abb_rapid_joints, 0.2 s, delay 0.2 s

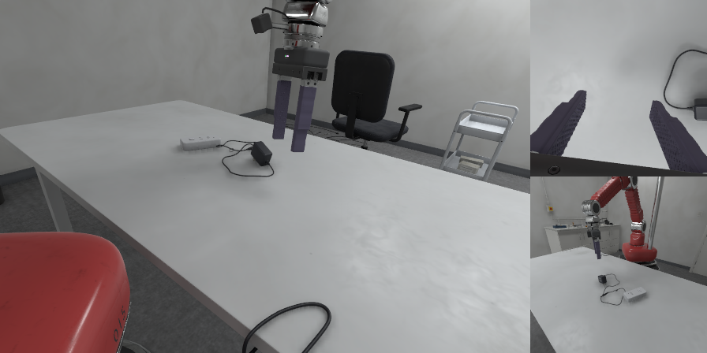R joints -46 31 93 -1 62 34, 414 407 125, -6 -8 -99, -23 97 -7, 80. Camera 287 -115 311, 14 88 -45, 99 -13 6
MoveAbsJ [-46.3,31.0,93.2,-0.8,61.7,33.7], vmax, fine, tool0;
g_MoveTo 80.5;

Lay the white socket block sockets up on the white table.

MoveAbsJ [-55.8,35.3,87.1,-0.3,63.1,39.2], vmax, fine, tool0;
